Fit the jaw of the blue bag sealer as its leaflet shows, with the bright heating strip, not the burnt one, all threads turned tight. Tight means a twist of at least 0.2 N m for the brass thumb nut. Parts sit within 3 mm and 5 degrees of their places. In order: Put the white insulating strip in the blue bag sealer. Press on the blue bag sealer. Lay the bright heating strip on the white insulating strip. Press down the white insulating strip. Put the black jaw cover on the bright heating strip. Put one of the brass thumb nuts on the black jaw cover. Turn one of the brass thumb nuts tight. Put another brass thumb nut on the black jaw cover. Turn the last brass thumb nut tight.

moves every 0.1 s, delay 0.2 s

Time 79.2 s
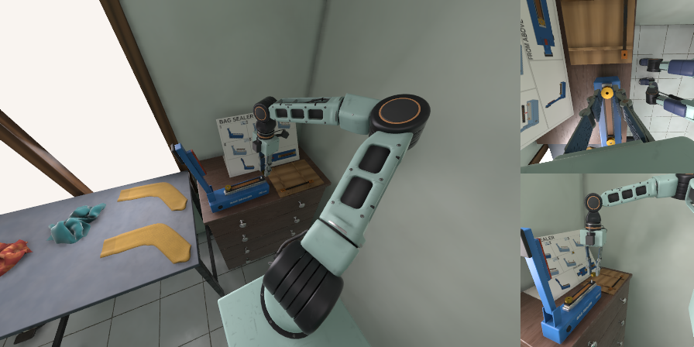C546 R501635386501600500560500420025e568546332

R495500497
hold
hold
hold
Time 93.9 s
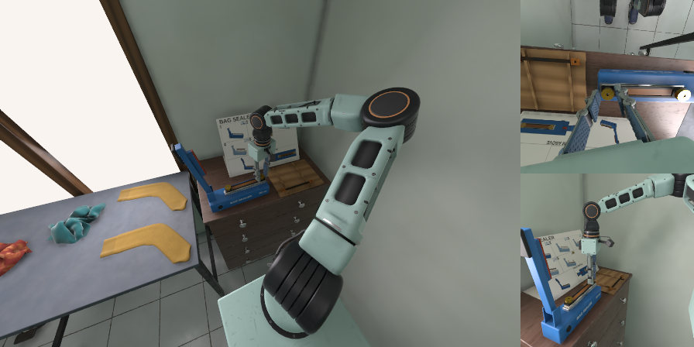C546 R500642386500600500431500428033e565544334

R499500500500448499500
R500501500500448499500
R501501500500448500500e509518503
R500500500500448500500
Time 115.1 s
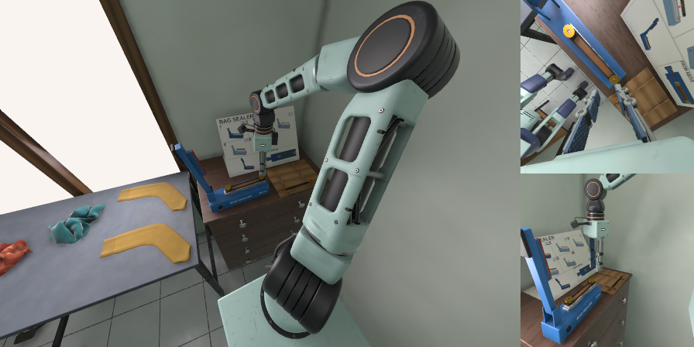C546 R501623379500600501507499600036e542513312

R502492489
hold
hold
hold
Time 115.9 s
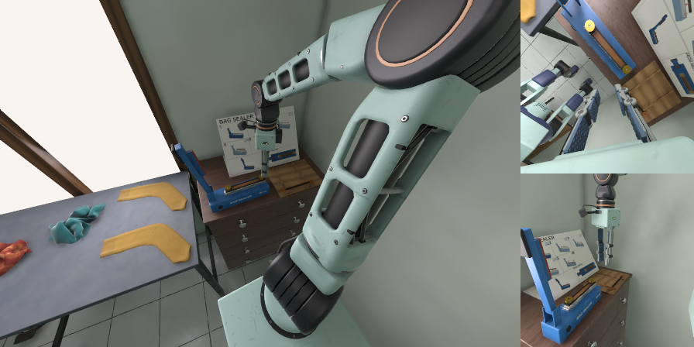C546 R503615369500600500507500600036e539506299

hold
hold
hold
hold
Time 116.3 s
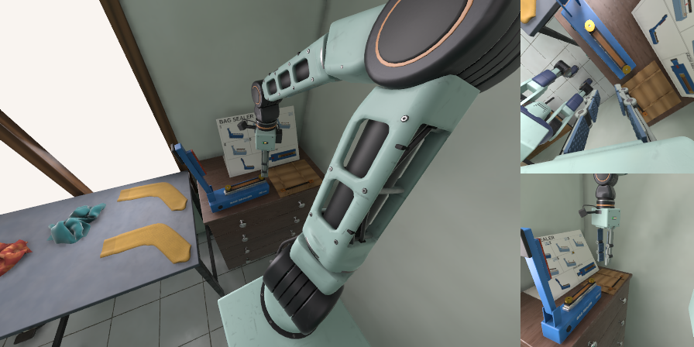C546 R503615369500600500507500600036e539506299

hold
hold
hold
hold
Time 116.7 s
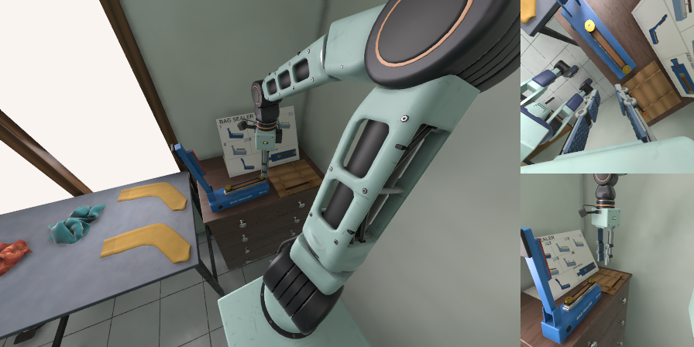C546 R503615369500600500507500600036e539506299

done
